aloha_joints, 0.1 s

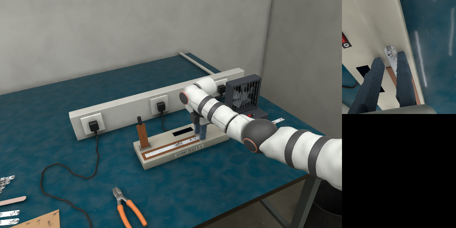R joints 64 27 33 11 -95 -76, 521 -458 49, 5 -4 -100, -80 60 -6, 28. Torso joints 655. Camera 232 224 637, 44 -71 -55, -87 -48 -7
[1.113, 0.477, 0.569, 0.190, -1.659, -1.331, 0.29, 0.655]

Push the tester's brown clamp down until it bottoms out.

[1.082, 0.486, 0.668, 0.214, -1.719, -1.314, 0.29, 0.655]
